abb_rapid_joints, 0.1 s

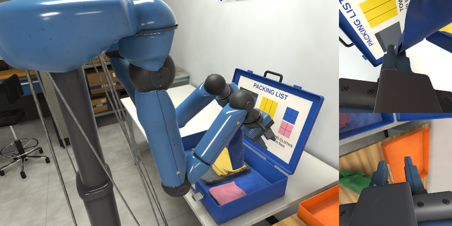R joints -1 1 138 0 -104 -90, 485 -213 369, 57 1 -82, 82 1 57, 32. L joints -47 19 118 -53 -106 -85, 510 2 439, 72 36 -60, -70 35 -63, 6. Torso joints 836. Base. Camera -84 -751 850, 32 84 -43, 92 -38 -7
T_ROB_R: MoveAbsJ [-0.8,0.8,138.2,-0.1,-104.4,-89.9], vmax, fine, tool0;
T_ROB_R: g_MoveTo 31.9;
T_ROB_L: MoveAbsJ [-47.1,18.5,117.8,-53.1,-106.0,-85.1], vmax, fine, tool0;
T_ROB_L: g_MoveTo 6.3;
Set_torso [836.4];
Set_base [0.0,0.0,0.0];

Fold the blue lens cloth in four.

T_ROB_R: MoveAbsJ [-1.2,0.9,138.3,-0.4,-104.5,-89.7], vmax, fine, tool0;
T_ROB_L: MoveAbsJ [-46.9,18.2,118.2,-52.9,-105.8,-85.0], vmax, fine, tool0;
T_ROB_L: g_MoveTo 4.5;
Set_base [0.9,23.5,-0.1];
